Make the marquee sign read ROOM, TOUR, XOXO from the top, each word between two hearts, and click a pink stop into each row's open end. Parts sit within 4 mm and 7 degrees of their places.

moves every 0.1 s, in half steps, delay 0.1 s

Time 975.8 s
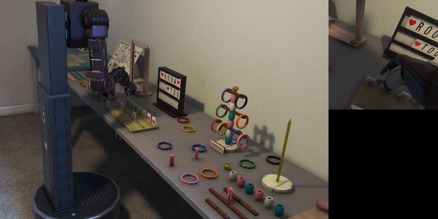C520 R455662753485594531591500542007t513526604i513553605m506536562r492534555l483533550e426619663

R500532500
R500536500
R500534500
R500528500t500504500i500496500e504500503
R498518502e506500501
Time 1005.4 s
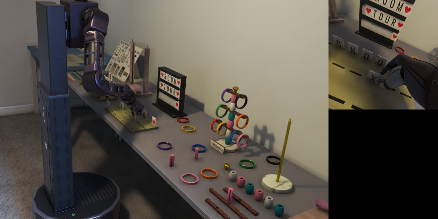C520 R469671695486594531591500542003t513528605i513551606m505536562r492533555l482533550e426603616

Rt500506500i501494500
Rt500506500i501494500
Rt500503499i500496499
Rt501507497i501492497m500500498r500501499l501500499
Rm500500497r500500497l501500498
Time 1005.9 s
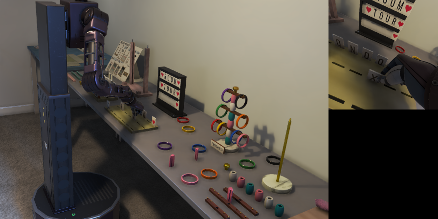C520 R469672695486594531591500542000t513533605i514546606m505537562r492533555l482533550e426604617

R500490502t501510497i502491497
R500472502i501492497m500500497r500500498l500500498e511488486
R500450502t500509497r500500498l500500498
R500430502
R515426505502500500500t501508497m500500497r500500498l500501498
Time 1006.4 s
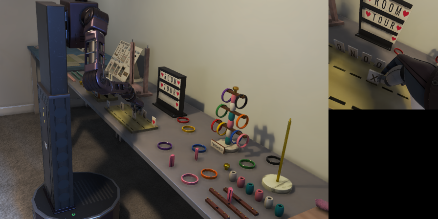C520 R469665695486594531591500542000t512534605i514546606m505537558r492534552l482533547e428602614

R541436510
R574458516502502500500
R600478520
R614494521502502500500r500501499l500501499
R618500522502502498500
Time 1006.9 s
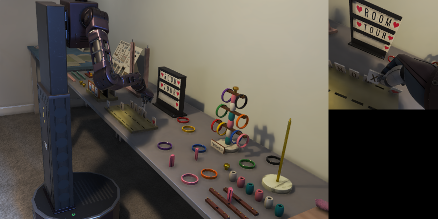C520 R485653698486594532591500541000t512534605i514545606m505537555r492534550l482534545e440599614

R614502521502504498500
R616500523502504498500
R615504527
R612510531502502500500
R607516538
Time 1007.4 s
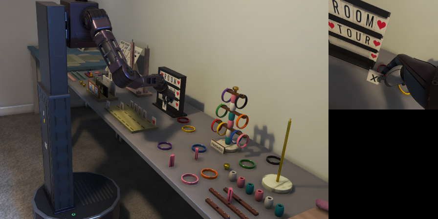C520 R515654704486593534592499539000t512534605i514545606m505537555r492534549l482535544e459598625

R600522545
R583524546500502498500
R560522537
R536516527
R518510515
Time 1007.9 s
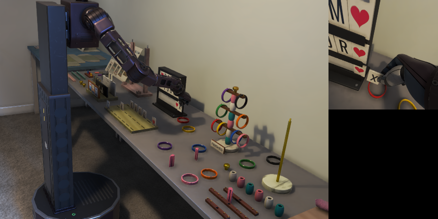C520 R536660714486593535592499538000t512534605i514545606m505537555r492534549l482535544e473597646

R505506507
R500502502
hold
hold
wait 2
R494498501
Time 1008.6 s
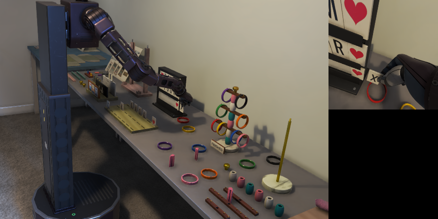C520 R538661715487593535592498538000t512534605i514545606m505537555r492534549l482535544e474597650

hold
hold
hold
R495498507498500500500
R489498514496500499500
R485498524
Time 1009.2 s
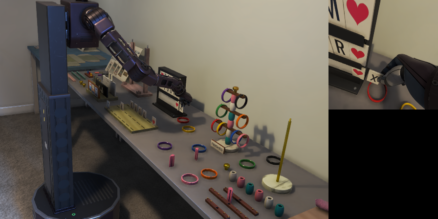C520 R537661715487593535592499538000t512534605i514545606m505537555r492534549l482535544e474597650

R483498527
R480498529
R480500529
R482500529
R485500526
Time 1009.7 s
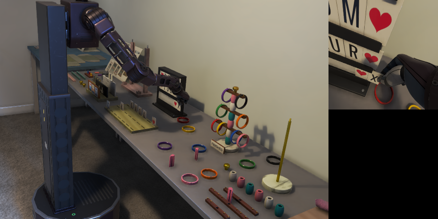C520 R533661722487593534592499538000t512534605i514545606m505537555r492534549l482535544e472599653

R489500516
hold
hold
hold
R498500502t501504499i501496499
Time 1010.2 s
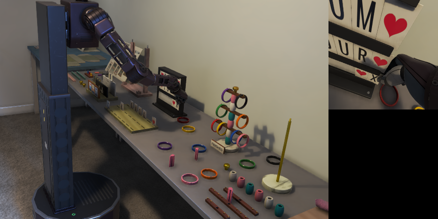C520 R531661725487593534592499538000t513534605i514545606m505537555r492534549l482535544e471600655

Rt499500500i500499500
R497500504t500498500i500502500
R498500502t500496500i499504500
R500500498t500493499i499508499m500500502r500500502l500500501
R501500494t500493500i499508499l500500502
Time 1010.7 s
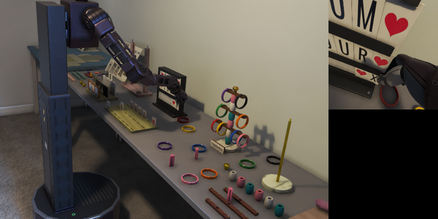C520 R531661725487593534592499538000t512531605i513547606m505537555r492534549l482535544e471600655

R509498483t500496500l500498504
R512496470i500501500m500500502r500500502
R500492457l500500502
R474486451m500500502r500500502l500500501e490494435
R440482452500498500500m500500502l501500501
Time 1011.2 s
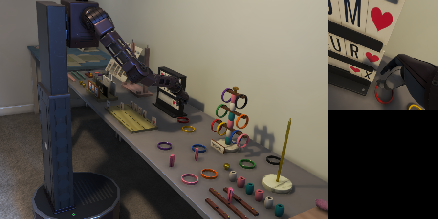C520 R533661720487593534592499538007t512525605i513554605m506536558r492534552l482533548e472599651

R411480461r500500502
R394482477m500500502
R390486492498498500500r500500502l500500501
R387492504m500500502
R390496512498496502500
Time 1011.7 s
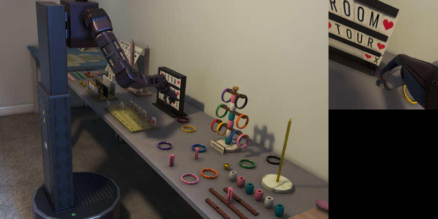C520 R512656711487594533592499539007t512525605i513554605m506536561r492534555l482533549e460602632

R389498516
R391500517
R397508516500498500500
R410518514498496500500
R439524509
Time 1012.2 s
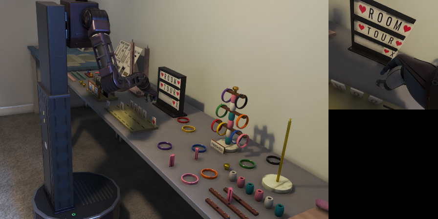C520 R485656714486594532591499541007t512525605i513553605m506536562r492534555l482533550e443608629

R466526506
R487522504
R495514503
hold
hold
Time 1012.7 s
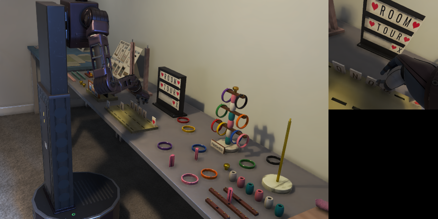C520 R476661716486594531591500542007t512525605i513553605m506536562r492534555l482533550e436610630

hold
hold
hold
R502500500
R504500501
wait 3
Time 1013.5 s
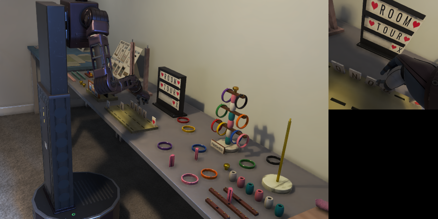C520 R477662715486594531591500542007t512525605i513553605m506536562r492534555l482533550e437610630

R500512502
R498522502
R497532504e503504507
R497536504500500502500e502504509
R500534502
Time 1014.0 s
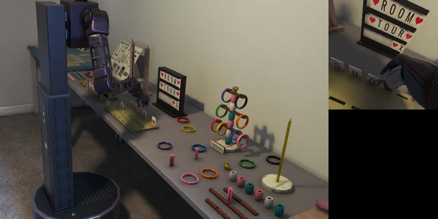C520 R477667716486594531591500542007t512525605i513553605m506536562r492534555l482533550e437611631

R500526502t500505500i500496500
R500518500
R500510502t500505500i500496500
Rt500505500i500495500
Rt500505500
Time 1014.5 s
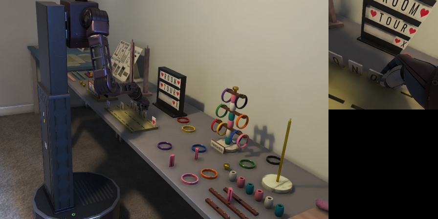C520 R477672716485594531591501542000t512530605i513549605m506536562r492534555l482533550e436611633

Rt500505500i501495500
hold
Rt501505498i501495498r500500499
R500492502t501507497i501493497m500500498r500500497l500500498
R500476502m500500497
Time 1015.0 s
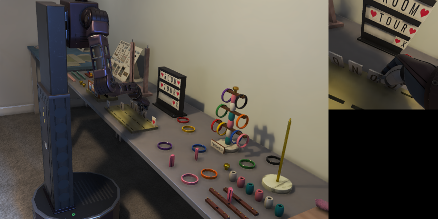C520 R477672716485594531591501542000t513533605i514546606m506536562r492534555l482533550e436612633

R500454500t500509497i501492497
R498436500i501492498m500500497r500500498l501500498
R509430498t501508498m500500497r500500498
R527436495
R555452490502502500500m500500498r500500498l500500498
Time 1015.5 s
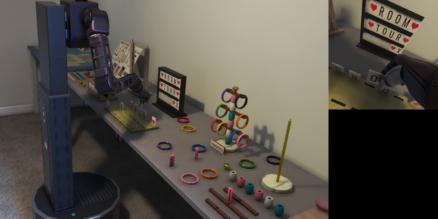C520 R478658715485594531591500542000t512534605i514546606m506536557r492534551l483533547e438610629

R582472483
R600490478502502500500
R608498477502502498500
R608502477502504498500m500501499r499501499l500501499
R608502479
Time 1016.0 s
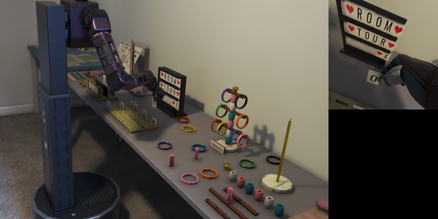C520 R500653710486593533591500541000t512534605i514546606m506537556r492534550l482533545e452603627

R606506487502502500500
R606512497502502500500
R602518510
R593524527500502498500
R573524534500502498500
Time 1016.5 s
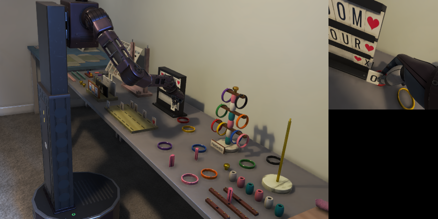C520 R527657709486593535592499539000t512534605i514546606m506537555r491535549l482534544e467598635

R551520532
R529514521
R514508513
R505502507
R502500502
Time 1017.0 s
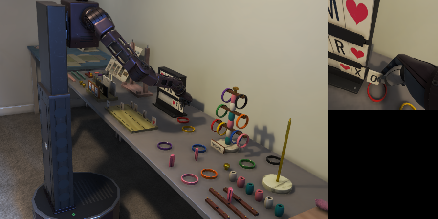C520 R538661715487593535592499538000t512534605i514546606m506537555r491535549l482534544e474597649

hold
hold
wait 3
R496498501
R494498501
R496498499
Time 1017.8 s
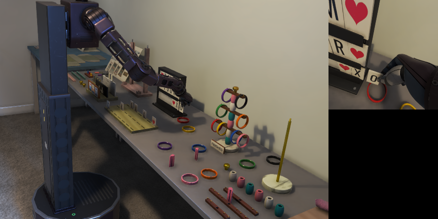C520 R538661715487593535592499538000t512534605i514546606m506537555r491535549l482534544e474597650

hold
hold
hold
R493500507502504498500
R487500514505506497500
R484498523e492508501
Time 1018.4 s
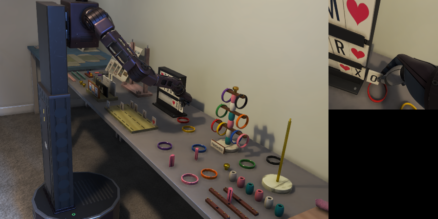C520 R537661716488593536593498537000t512534605i514546606m506537555r491535549l482534544e474597650

R482496529t503508497
R482498531
R480500531
R480500529
R483500525
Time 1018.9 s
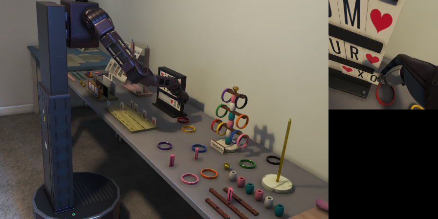C520 R533661723489592537593497536000t513534605i514546606m506537555r491535549l482534544e472600652

R489500516
hold
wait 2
R498500502t501504499i501496499
Rt499500500i500499500
R498502502t500498500i500502500
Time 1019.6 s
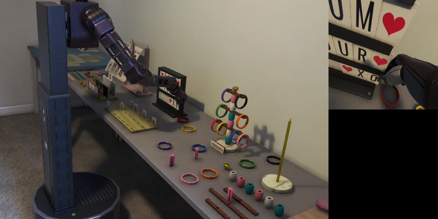C520 R531661725489592537593497536000t513534605i514546606m506537555r491535549l482534544e471601654

Rt500496500i499504500
R500500500t500492499i499508499m500500502r500500502l500500501
R503498494i499508499m500499504r500498503l501498502
R509498481t500496500i500504500m500500503l501498503
R512496468i500501500m499501503r500499503
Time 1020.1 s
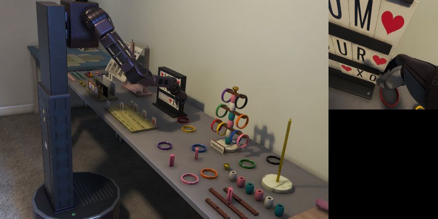C520 R532661724489592537593497536007t513526604i513554605m506537558r491534551l482533546e471601654

R494490454i500499500m500500502
R467486449m500500502l500500501
R431480455m500500502r500500502l500500501
R405480466l500500501
R388482488500498500500l500500501
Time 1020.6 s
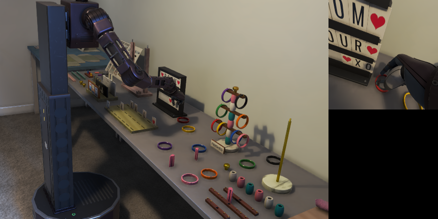C520 R524658714489592537593497536007t513525605i513554605m505537561r491533554l482532548e467601641

R385488507498498500500m500499501r500501501l500500501
R384494523498498502500
R385498530498498502500l500501501
R384500534498496502500
R384500534e434526504
